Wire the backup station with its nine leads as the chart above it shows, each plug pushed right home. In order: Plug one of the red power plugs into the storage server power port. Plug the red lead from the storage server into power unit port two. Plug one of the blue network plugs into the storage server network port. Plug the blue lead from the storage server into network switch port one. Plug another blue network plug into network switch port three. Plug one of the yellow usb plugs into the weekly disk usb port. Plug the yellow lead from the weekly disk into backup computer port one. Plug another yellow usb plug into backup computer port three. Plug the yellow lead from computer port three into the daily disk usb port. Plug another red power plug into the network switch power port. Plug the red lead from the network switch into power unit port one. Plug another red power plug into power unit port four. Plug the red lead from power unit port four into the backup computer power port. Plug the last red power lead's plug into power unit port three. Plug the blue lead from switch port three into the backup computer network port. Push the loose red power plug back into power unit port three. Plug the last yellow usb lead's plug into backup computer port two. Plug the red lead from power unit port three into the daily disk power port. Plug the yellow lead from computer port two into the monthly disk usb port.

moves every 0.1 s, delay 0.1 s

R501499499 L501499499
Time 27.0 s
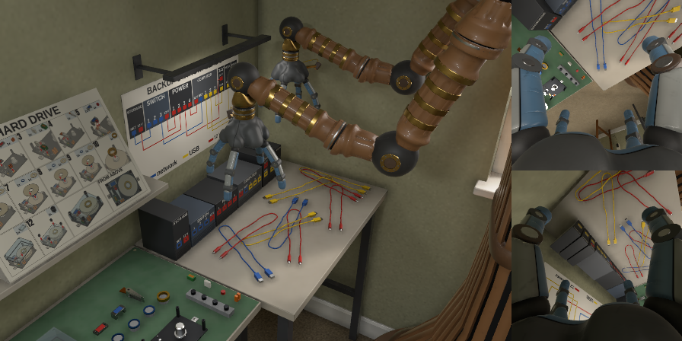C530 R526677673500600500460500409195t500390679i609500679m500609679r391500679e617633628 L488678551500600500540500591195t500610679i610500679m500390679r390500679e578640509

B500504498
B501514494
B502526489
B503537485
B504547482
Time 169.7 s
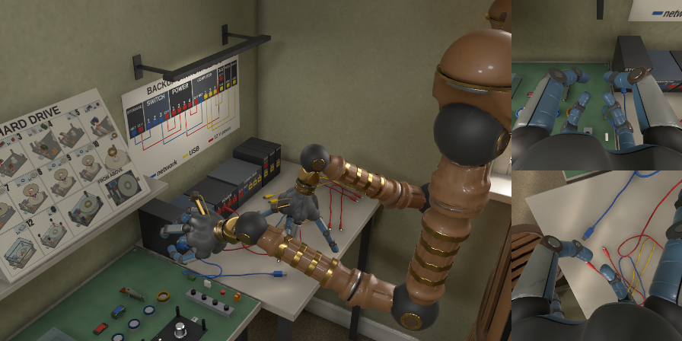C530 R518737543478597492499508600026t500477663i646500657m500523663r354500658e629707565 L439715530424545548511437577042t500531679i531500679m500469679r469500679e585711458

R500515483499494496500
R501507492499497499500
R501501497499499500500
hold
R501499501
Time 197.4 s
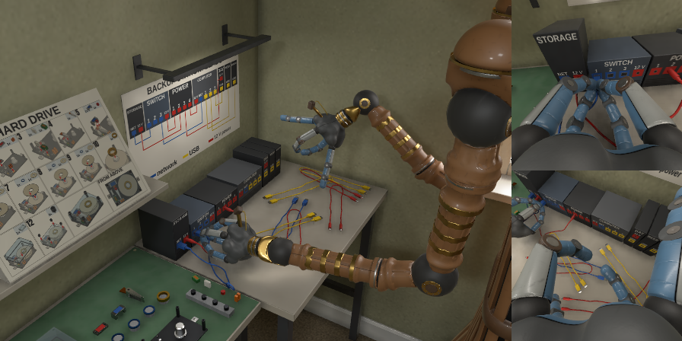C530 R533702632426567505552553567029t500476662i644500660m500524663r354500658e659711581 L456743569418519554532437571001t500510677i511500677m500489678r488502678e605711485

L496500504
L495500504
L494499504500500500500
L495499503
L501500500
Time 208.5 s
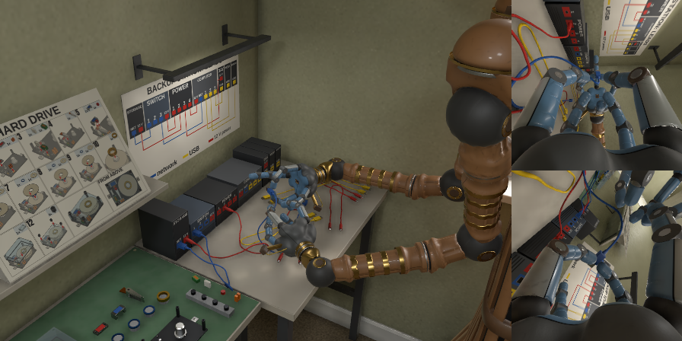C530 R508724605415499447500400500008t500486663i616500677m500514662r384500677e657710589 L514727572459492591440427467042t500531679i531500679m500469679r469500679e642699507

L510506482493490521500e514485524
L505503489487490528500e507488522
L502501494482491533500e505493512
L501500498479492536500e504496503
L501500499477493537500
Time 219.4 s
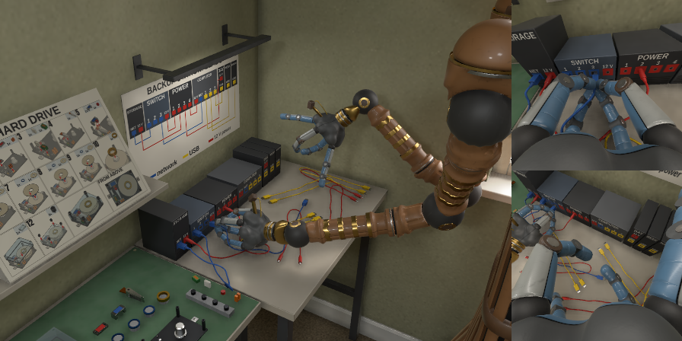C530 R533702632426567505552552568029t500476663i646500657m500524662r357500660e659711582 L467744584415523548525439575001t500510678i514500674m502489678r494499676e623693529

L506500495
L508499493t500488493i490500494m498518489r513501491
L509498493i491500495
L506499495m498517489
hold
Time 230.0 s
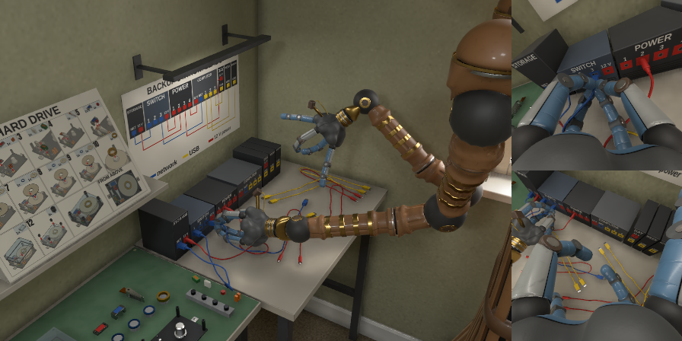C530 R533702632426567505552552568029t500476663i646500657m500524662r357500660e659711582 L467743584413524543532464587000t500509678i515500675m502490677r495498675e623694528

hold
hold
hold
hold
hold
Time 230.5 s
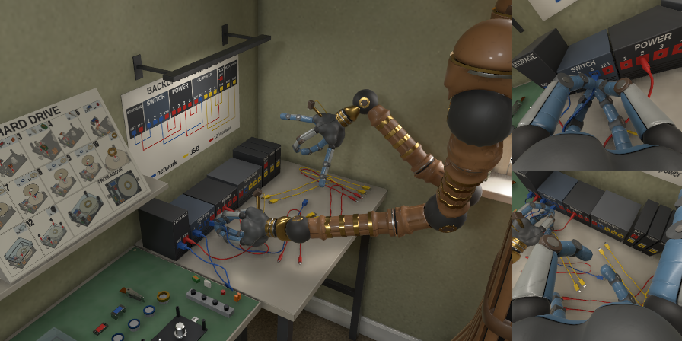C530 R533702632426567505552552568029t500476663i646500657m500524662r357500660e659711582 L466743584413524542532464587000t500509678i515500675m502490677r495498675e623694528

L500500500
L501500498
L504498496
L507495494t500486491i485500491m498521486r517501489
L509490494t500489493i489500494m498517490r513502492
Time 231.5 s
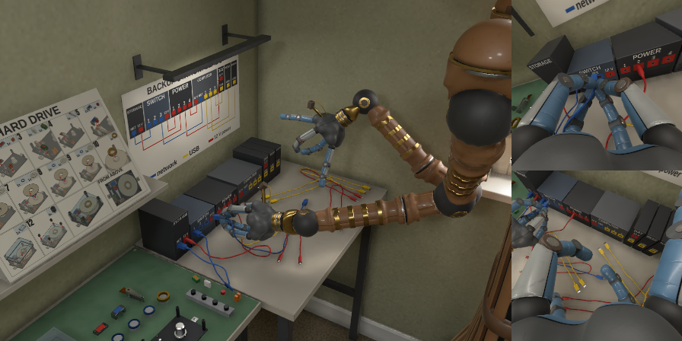C530 R533702632426567505552552568029t500476663i646500657m500524662r357500660e659711582 L472734580414525544529454584000t500510678i516500675m502491678r495499676e632685538

L502489497522496488500t500486491i486500492m498519487r515501490e497479526
L501492498527495485500t500484490i483500490m498522485r518501488e496489514
L501495497528495484500t500483489i481500489m498524483r520501486e496499503
L501495497529495484500e497503497
L501496498529495484500e497506494
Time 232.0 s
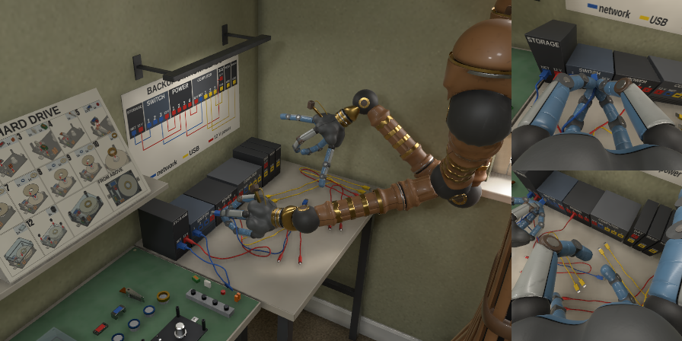C530 R533702632426567505552552568029t500476663i646500657m500524662r357500660e659711582 L472730580416526549504415552000t500509678i515501675m502491678r495499676e631680545

L500498498529495484500e496509491
L499500498529496484500e495512488
L498501497529496484500e495514485
L498502497528495484500e495516482
L498504498527495485500e495512486
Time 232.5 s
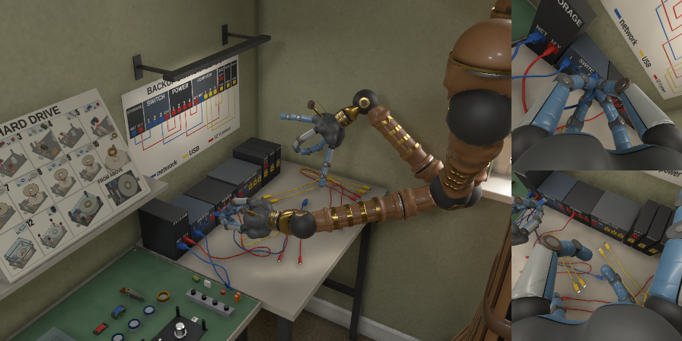C530 R533702632426567505552552568029t500476663i646500657m500524662r357500660e659711582 L472730579419523555472404498000t500509678i515501675m502491678r495499676e629686538

L498507499523496487500e494512487
L498509499518497490500e493511487
L497513500512498494500e492513484
L496516501506499497500e491516478
L497517501
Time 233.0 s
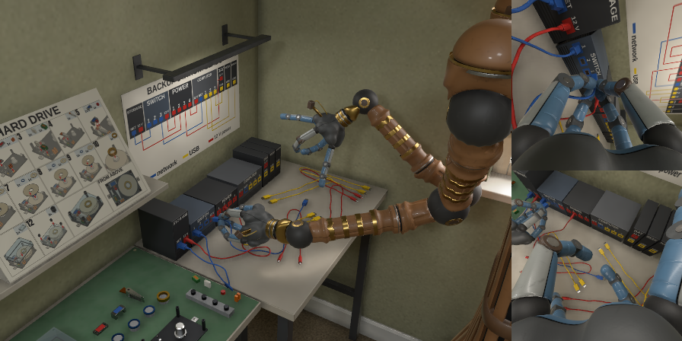C530 R533702632426567505552552568029t500476663i646500657m500524662r357500660e659711582 L470736580420519557457415469000t500509678i515501675m503491678r495499676e626693529

L498515500501500500500
L498511500t500485490i484499490m497521485r518501488
L499507500t500488493i489499494m497516490r513501492
L500503499
Lt500487492i487499493m498518489r514501491
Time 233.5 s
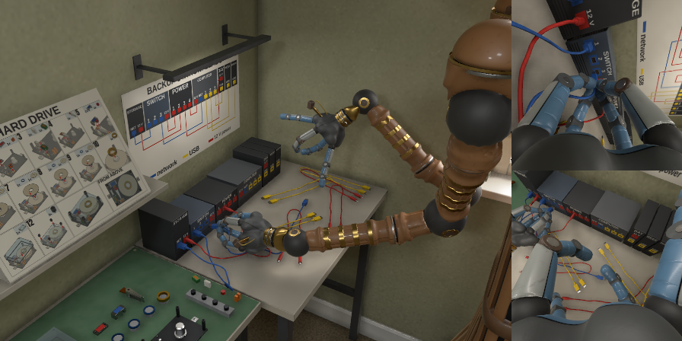C530 R533702632426567505552552568029t500476663i646500657m500524662r357500660e659711582 L469742581420519557457416468000t500509678i515501675m502491678r495499676e623696525

Lt500488492i488499493m498517489r513501491
hold
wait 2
L500499499
hold
hold
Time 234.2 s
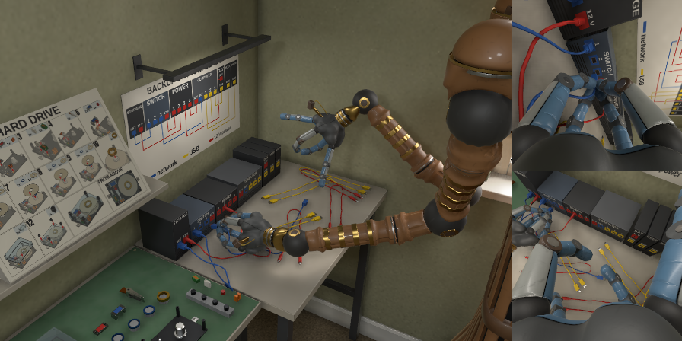C530 R533702632426567505552552568029t500476663i646500657m500524662r357500660e659711582 L469742581420519557457416468000t500509678i515501675m502491678r495499676e623696525

hold
Lt500488493r513501492
L500499499
L499499500503501500500e496505491
L499499501506502500500e493511481
L498499501508502500500t500487492i487499493m498518488r514501491e491514476
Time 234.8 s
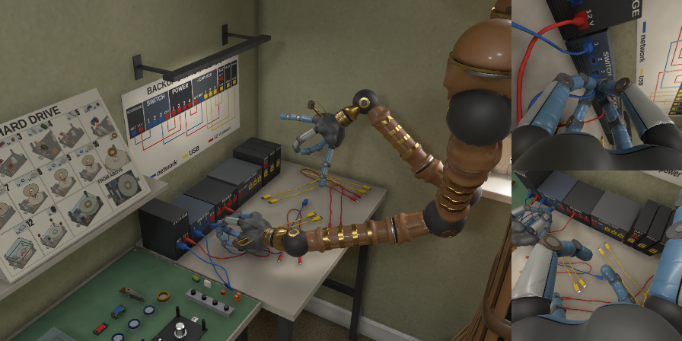C530 R533702632426567505552552568029t500476663i646500657m500524662r357500660e659711582 L468742581421517558457417466000t500509678i515501675m502491678r495499676e622698521

L497498501508502500500
L498498502506501500500
L498499502t500488493i488499494m498517490r513501492e494502495
Le495502496
hold
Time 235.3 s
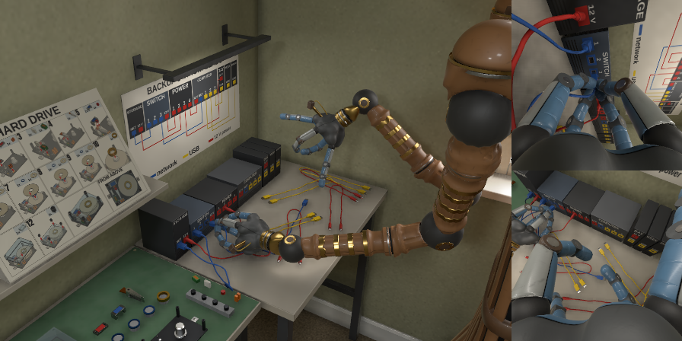C530 R533702632426567505552552568029t500476663i646500657m500524662r357500660e659711582 L467741583422512561456420459000t500509678i516501676m502491678r495499676e618701516

hold
hold
L500499500500500501500
L499500501
L498500501e493503495
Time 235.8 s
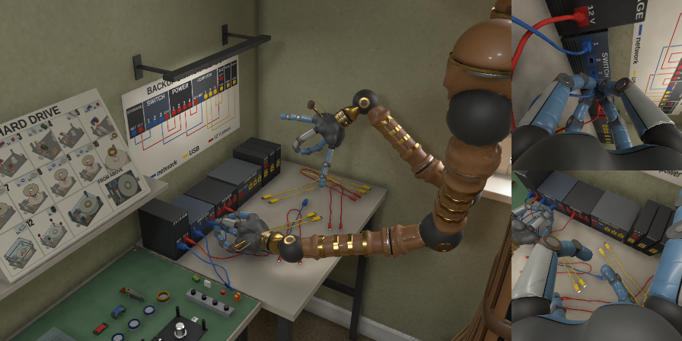C530 R533702632426567505552552568029t500476663i646500657m500524662r357500660e659711582 L466741583422511561456420459000t500510678i516501676m502491678r495499676e618701516

L497500501e492505491
L497500502501501500500e492505490
L497500502t500486492i487499492m498518488r515501490e491505491
L496501502t500485491i484499491m498521486r517501489e492503495
L495501503t500483489i482499489m498523484r519501486
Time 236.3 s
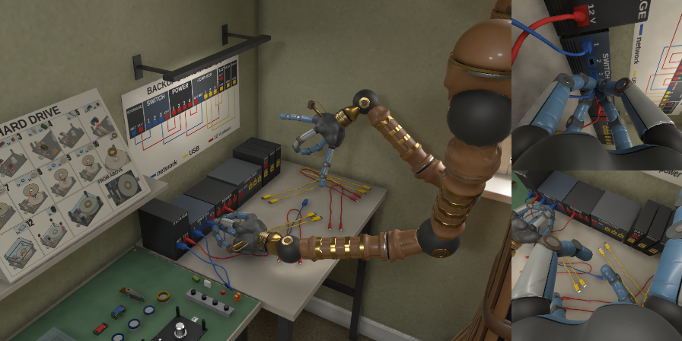C530 R533702632426567505552552568029t500476663i646500657m500524662r357500660e659711582 L465742584422511562456420459000t500509679i515501676m502491678r495499676e615703511

L495500503t500482488i481499488m498525482r521501485
L495499504
L494499504
L494498503t500483489
hold
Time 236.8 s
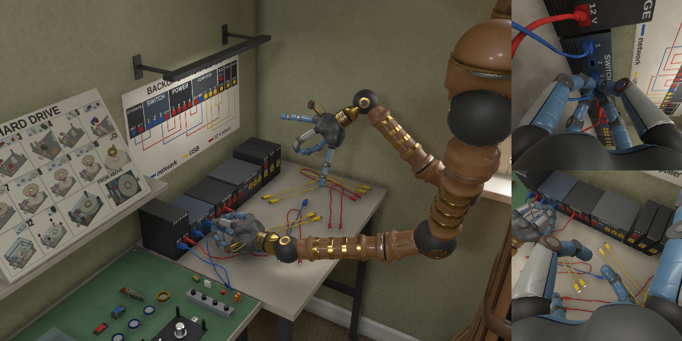C530 R533701632426567505552552568029t500476663i646500657m500524662r357500660e659711582 L464743584422511562456420458000t500509678i515500675m502490678r495498676e613704512

Lr520502486
L495498504500500501500
hold
hold
hold
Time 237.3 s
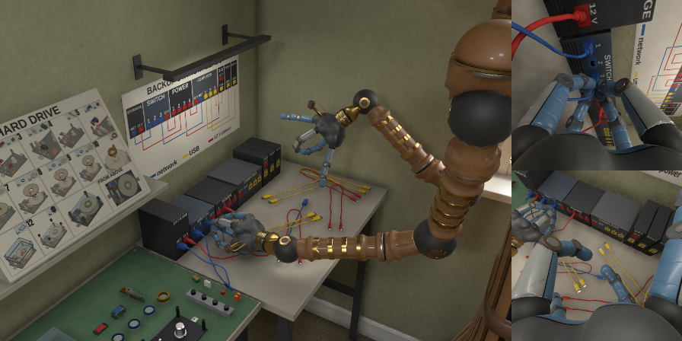C530 R533701632426567505552552568029t500476663i646500657m500524662r357500660e659711582 L464743585422511561456420459000t500508678i515500675m502490678r495498675e613703512

hold
L500500499500500500500
hold
hold
hold
L501499499
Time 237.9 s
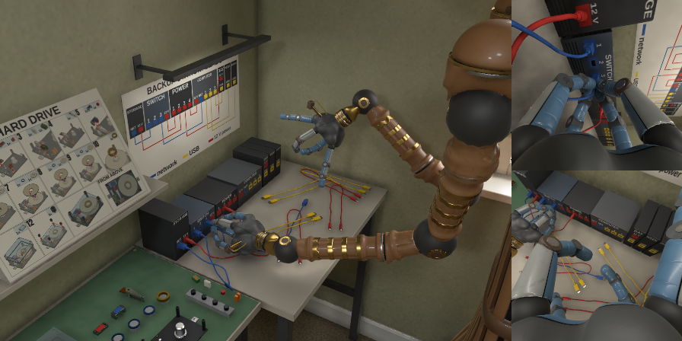C530 R533702632426567505552552568029t500476663i646500657m500524662r357500660e659711582 L464743585422511561456420459000t500508678i516500675m503490678r495498675e614704512

Lm497525483
hold
hold
R501499499
R502499501500504500500 Lt500487491i483500491m497521486r516502489
R504498503500508500500 Lt500498496i493500497m497507493r502502496
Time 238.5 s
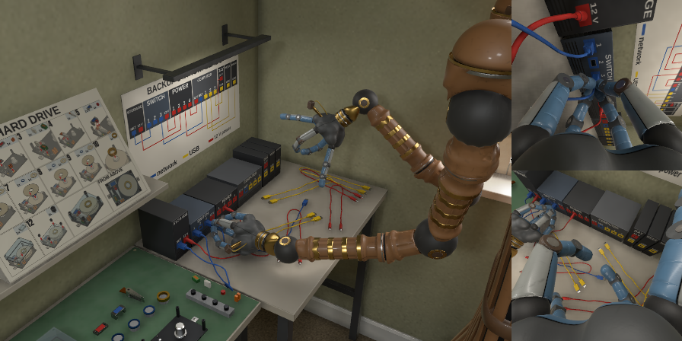C530 R533702633426567507554552566029t500476663i646500657m500524662r357500660e659711581 L464743584422511562456420459000t500509678i516500675m503490678r495498675e614704512

R505498506501514500500 Lt500512501i504500502m497492499r487502502
R506498509501520501500 Lt500513501i507500503m498487501r483502503
R507498510501523502500 L500496500t500514502i509500504m499485503r482501505
R507498510501522502500 L500493500t500506501i509500504m499487503r490500503
R505499508501517502500 L505489497m500492501
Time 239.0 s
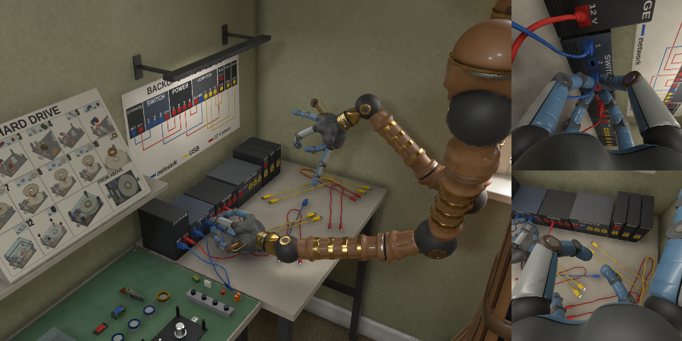C530 R536701639432566532572554544029t500476663i646500657m500524662r357500660e660711572 L464742584422511561456420459027t500524679i521499678m500476679r477500679e614703512

R503499505501511501500 L511485493t500502500i508501502m500496500r497500500
R502499502501506501500 L517479489499500501500t500507500i508500500m500494500r492500500
L520473487496501503500i506500499m500496500
L519470487490502505500i503500499
L516469487482503508500t500502500
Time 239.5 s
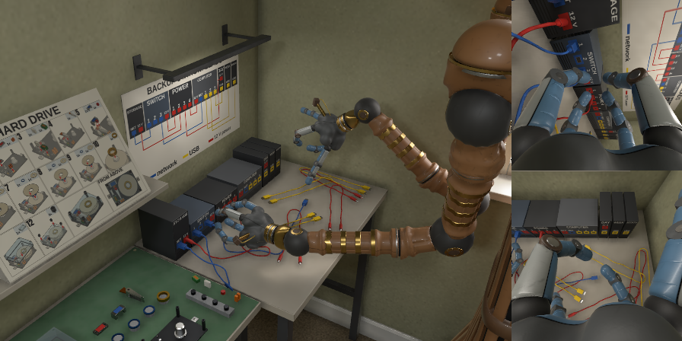C530 R537701641435564540576554536029t500476663i646500657m500524662r357500660e660711570 L472730579422513562459415466041t500530679i531500679m500469679r470500679e627701513

L512471486473504511500
L509472486466506514500
L507472486462508516500
L507472486461510516500
L507472486461512515500
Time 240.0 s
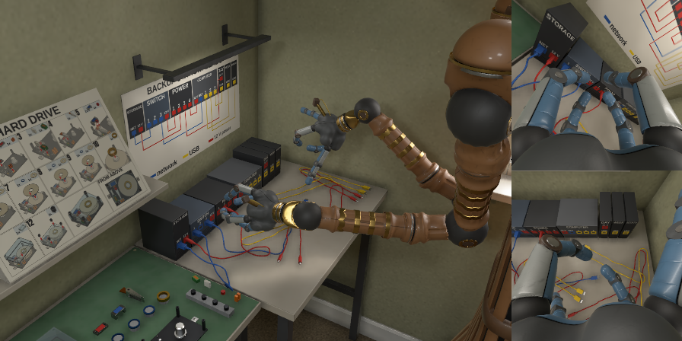C530 R537701641435564540576554536029t500476663i646500657m500524662r357500660e660711571 L478715571424531557484406531042t500531679i531500679m500469679r469500679e634698515

L507472486461514514500
L507473486461516514500
L507476486461517513500
L507480487462519512500
L507484487464520511500
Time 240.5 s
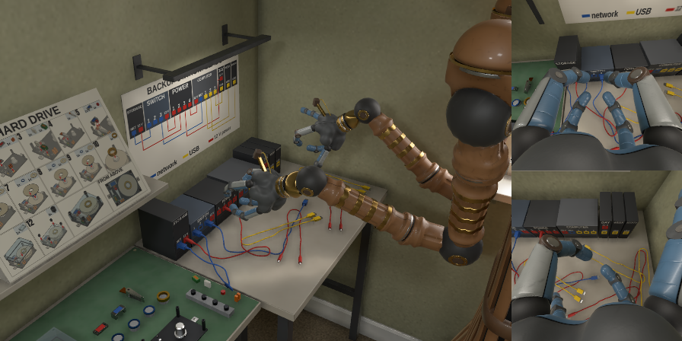C530 R537701641435564540576554536029t500476663i646500657m500524662r357500660e660711570 L482703564430552548524454585042t500531679i531500679m500469679r469500679e623706500

L506490488468520510500
L505495490473518507500
L505498493480513504500
L503499495487508503500
L502499498494504502500
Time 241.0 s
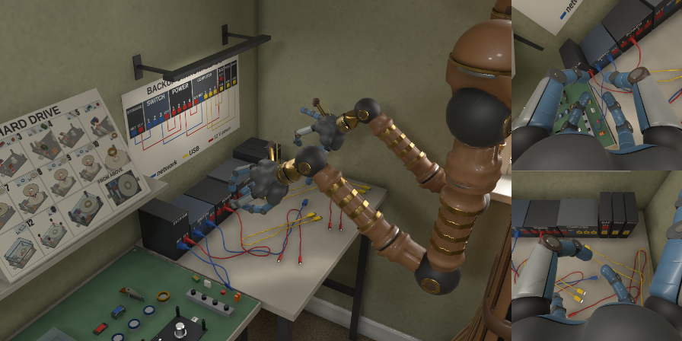C530 R537701641435564540576554536029t500476663i646500657m500524662r357500660e660711570 L484700559434564540551499586042t500531679i531500679m500469679r469500679e606711485

hold
hold
hold
hold
hold
hold
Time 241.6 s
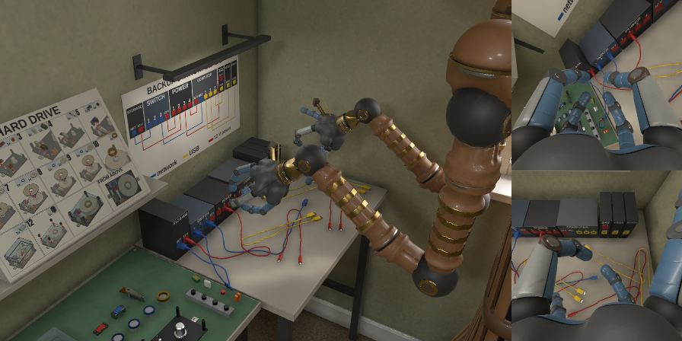C530 R537701641435564540576554536029t500476663i646500657m500524662r357500660e660711570 L484700559434564540552500585042t500531679i531500679m500469679r469500679e606711484

L501500500
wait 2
L501499500
hold
Lt500504501i506500502m500496501r494500502
Lt500523506i534500508m500477506r466500507
Lt500546507i565500504m500449506r433500504
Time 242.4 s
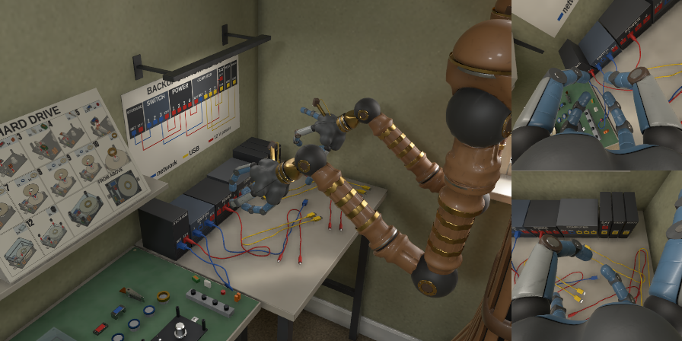C530 R537701641435564540576554536029t500476663i646500657m500524662r357500660e660711570 L484700559434564540552500585046t500533680i534500680m500467680r466500680e605711484

Lt500561502i589500489m500438501r411500489
Lt500552496i575500479m500442494r419500475
Lt500535493i548500480r455500481
Lt500519494i521500488
Li516500488r487500490
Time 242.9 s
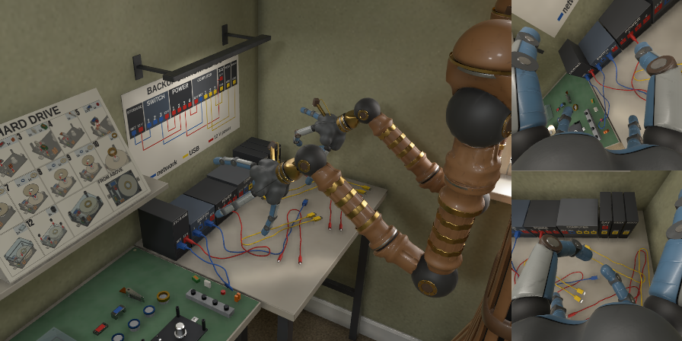C530 R537701641435564540576554536029t500476663i646500657m500524662r357500660e660711570 L484700559434564540552500585191t500605681i634500667m500394680r365500667e605711484

Li508500493
Lt500501500i509500492
Lt500499501i505500496
Rt500496503i498500502m500504504r497500498 Li505500496
Rt500479513i490500508m500522514r506500504 Lt500498500r499500499
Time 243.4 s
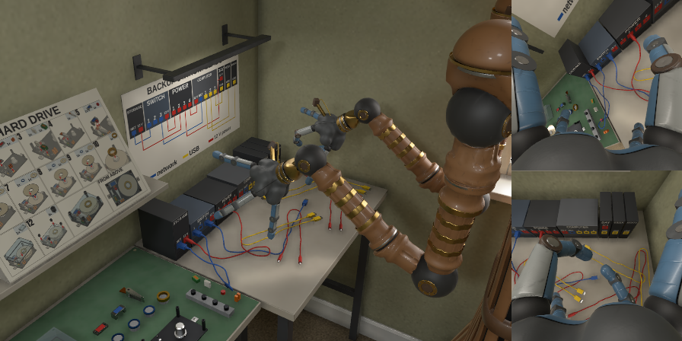C530 R537701641435564540576554536029t500476663i646500657m500524662r357500660e660711570 L484700559434564540552500585195t500611679i644500660m500391679r355500658e605711484

Rt500448520i477500516m500548520r519500513
Rt500431514i469500518m500568514r530500517
Rt500438503i473500514m500562504r528500514 Li502500498
Rt500462496m500541497r518500508
Rm500522496
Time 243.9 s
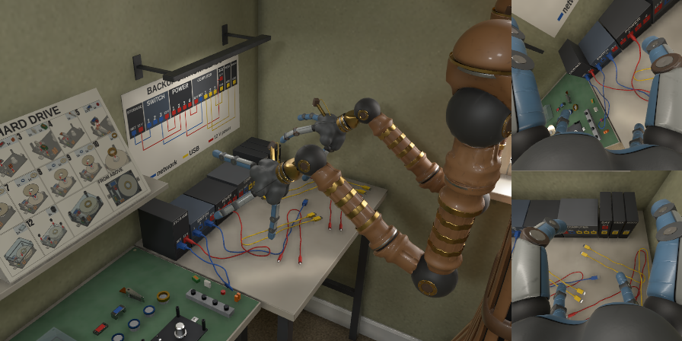C530 R537701641435564540576554536176t500400681i614500677m500596682r386500677e660711570 L484700559434564540552500585195t500609679i644500659m500391679r354500657e605711484

hold
Rm500504499
Rt500510499i493500500m500495499r506500500 Lt500494500i502500498m500505500
Rt500513500i488500501m500488500r512500501 Lt500488500m500511500
Ri487500500r512500500 Lt500488500m500511500
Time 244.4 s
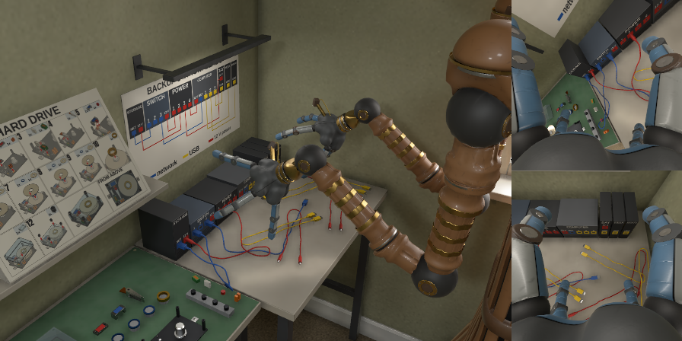C530 R537701641435564540576554536190t500396679i606500679m500606679r394500679e660711570 L484700559434564540552500585192t500606679i644500660m500394679r354500657e605711484

Rt500507500i488500500m500489500r511500500 Lt500491500m500511500
Rt500505500i489500500m500490500r510500500 Lt500494500m500511500
Rt500504500i489500500m500490500r511500500 Lt500495500m500511500
Rt500505500i488500500m500489500r511500500 Lt500495500m500511500
Rt500507500i489500500m500489500r511500500 Lt500494500m500511500
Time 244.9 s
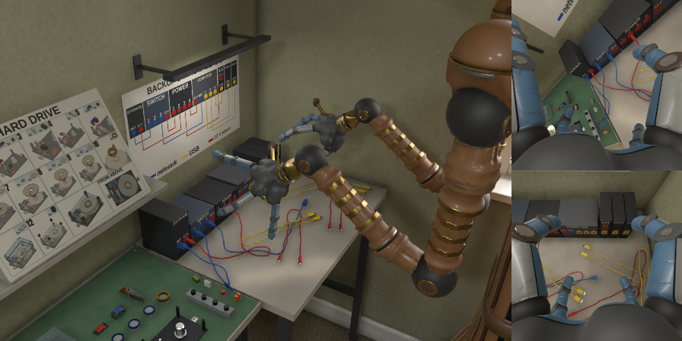C530 R537701641435564540576554536162t500408679i588500679m500589679r412500679e660711570 L484700559434564540552500585160t500592679i643500660m500412679r354500657e605711484

Rt500508500i488500500m500489500r511500500 Lt500493500m500511500
Rt500508500i488500500m500489500r511500500 Lt500492500m500511500
Rt500508500i488500500m500489500r511500500 Lt500492500m500511500
Rt500508500i488500500m500489500r512500500 Lt500492500m500511500
Rt500509500i488500500m500489500r512500500 Lt500492500m500512500
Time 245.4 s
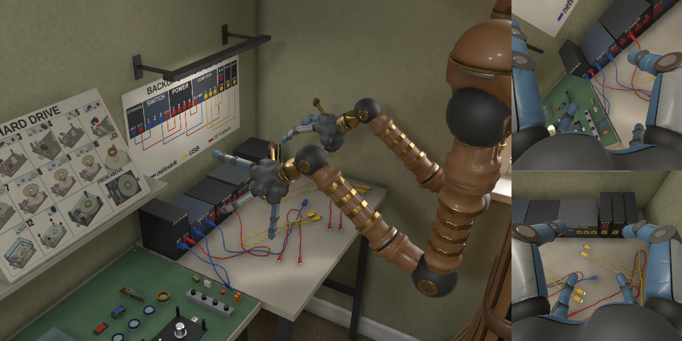C530 R537701641435564540576554536133t500420679i570500679m500573679r428500679e660711570 L484700559434564540552500585133t500581679i643500660m500428679r354500657e605711484

Rt500509500i488500500m500488500r512500500 Lt500492500m500512500
Rt500509500i488500500m500488500r512500500 Lt500492500m500512500
Rt500511500i488500500m500488500r512500500 Lt500491500m500513500
Rt500512500i488500500m500487500r513500500 Lt500489500m500513500
Rt500512500i488500500m500487500r513500500 Lt500488500m500513497
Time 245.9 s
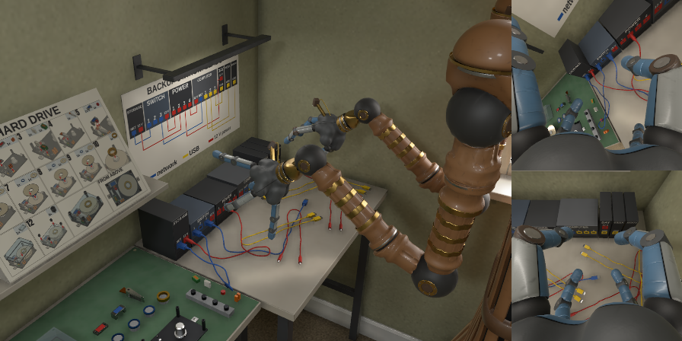C530 R537701641435564540576554536102t500435679i553500679m500556679r445500679e660711570 L484700559434564540552500585102t500568679i643500660m500446679r354500657e605711484

Rt500512500i487500500m500487500r513500500 Lt500488500m500513491
Rt500513500i487500500m500487500r513500500 Lt500487500m500512488
Rt500513500i487500500m500486500r513500500 Lt500487500m500512487
Rt500513499i494500499m500493499r506500499 Lt500487494m500511491
Rt500513499i495500499m500493499r506500499 Lt500487489m500511495
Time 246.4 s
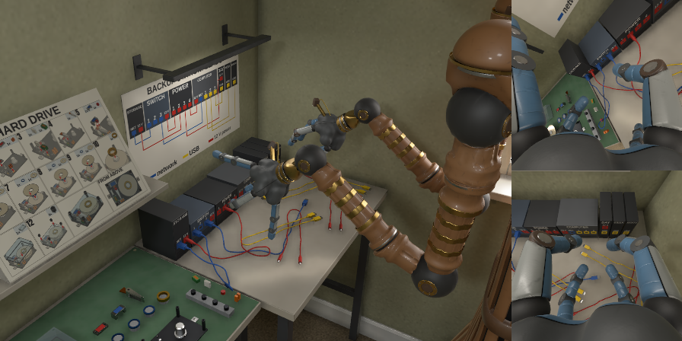C530 R537701641435564540576554536063t500454679i535500679m500536680r464500680e660711570 L484700559434564540552500585063t500548679i643500660m500465666r354500657e605711484

Rt500512500 Lt500488486m500510498
Rt500503499i491500497m500490497r510500497 Lt500489489m500506500
Rt500500501i499500500m500498500r501500500 Lt500490494m500504500
Rt500501500
Rt500510497i493500496m500492496r508500496 Lt500495500
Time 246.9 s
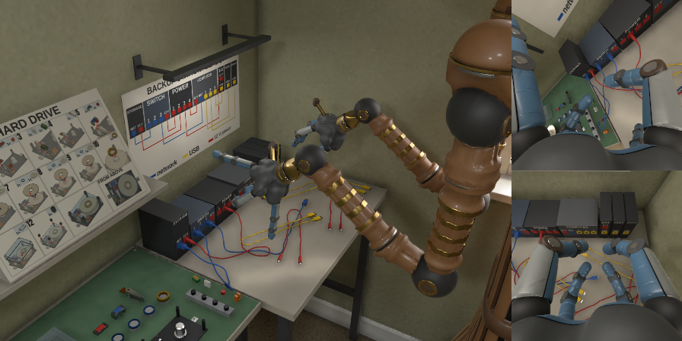C530 R537701641435564540576554536045t500464679i529500677m500529678r471500678e660711570 L484700559434564540552500585033t500530663i643500660m500476663r354500657e605711484

Rt500502500i502500501m500502501r499500501 Lt500496500
Rt500502499i498500499m500498499r502500499 Lt500496500
Rt500504499i493500498m500494498r506500498 Li504500496
Rt500500501i503500502m500504502r497500502
Rm500505502
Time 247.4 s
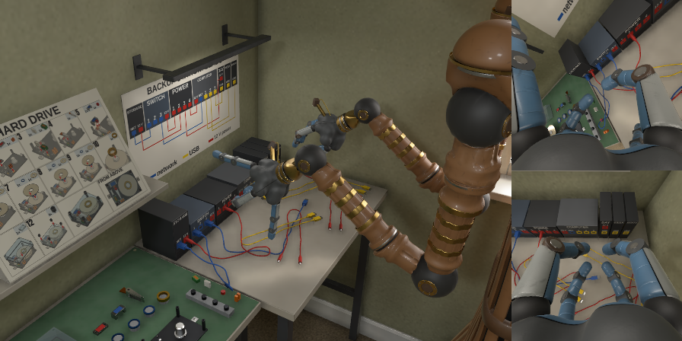C530 R537701641435564540576554536033t500472677i525500676m500524676r475500676e660711570 L484700559434564540552500585027t500524663i643500660m500477663r354500657e605711484

Rr493500503
Li504500496
hold
hold
R500498506501500501500 L504499506496504500500i503500497
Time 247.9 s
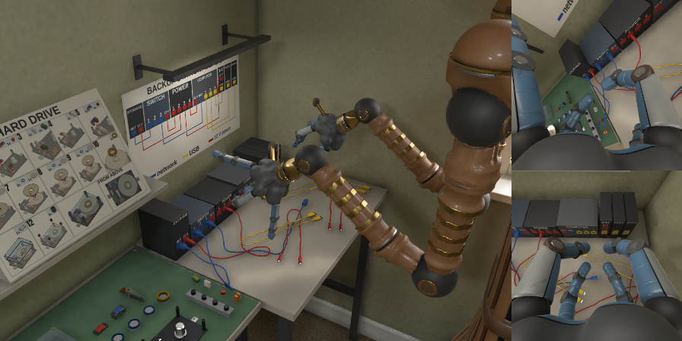C530 R537701641435564540576554536042t500469679i531500679m500531679r469500679e660711570 L484700559434564540552500585027t500524663i643500660m500477663r354500657e605711484

R500497513502500502500 L506500514492508500500
R499497516502500503500 L506500518490510500500e440496463
R499497517502500504500 L506500520490511500500i503500497e440492473
R500496519503500504500 L508498522490512500500e441488482
R500495520503500505500 L509498523489513500500e440483488
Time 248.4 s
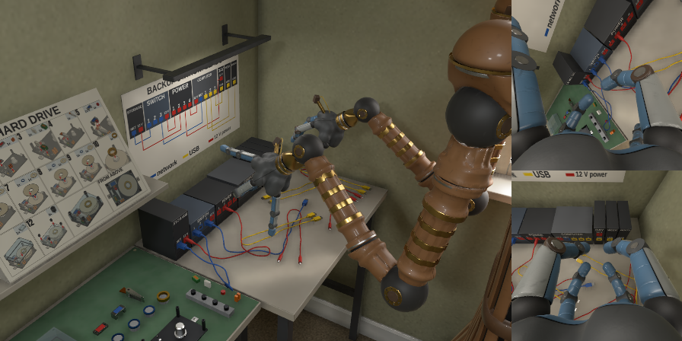C530 R536699650431559543573557539042t500469679i531500679m500531679r469500679e660711573 L488701569441571539567515573027t500524663i642500661m500477663r354500657e577708469

R499495525503500506500 L510500529487516499500i503500497e437478496
R499495529504500506500 L511501533485519499500e436473505
R499495531504500507500 L512501536484521499500e439470513
R499495533504501507500 L514507543482526499500i503500497e441466522
R499495535505501507500 L517514551481531499500e445462532
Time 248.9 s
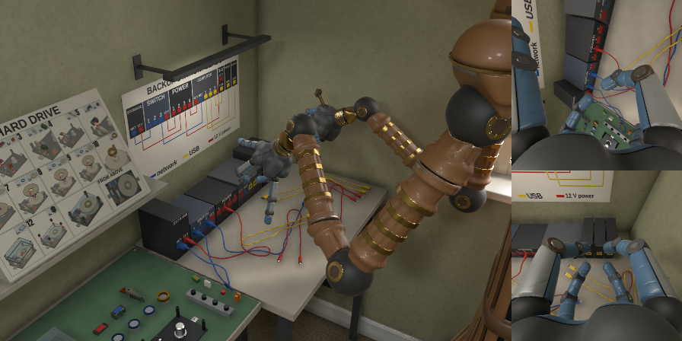C530 R534696667426548547566562542042t500469679i531500679m500531679r469500679e660711577 L494703589456583535588532536027t500524663i641500662m500477663r354500657e543693474

R499498528504500506500 L517521553482533498500i503500497e455463536
R500499518502500505500 L517528551484533497500i503500497e466466539
R501498508 L516532549486534497500i503500497e480474542
R501499501501500501500 L516534548488534496500i503500497
L517535548490534495500
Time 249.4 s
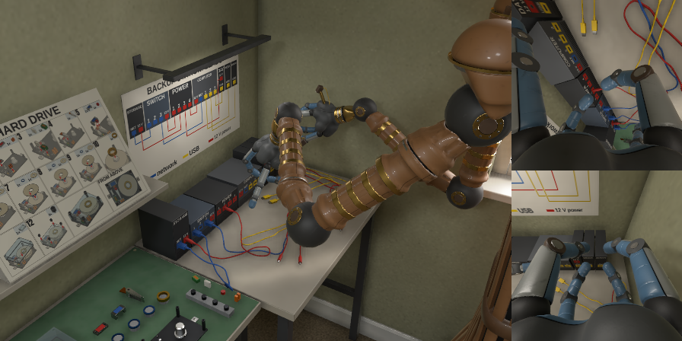C530 R534695676423541548562565545042t500469679i531500679m500531679r469500679e660711580 L504720618479594527590529466027t500524663i638500665m500477663r354500657e526675497

L516535547492534495500i505500496
L514532543494530496500
L512527537496526496500
L509519526498519497500i505500496
R501498498 L505512515500512498500i505500496
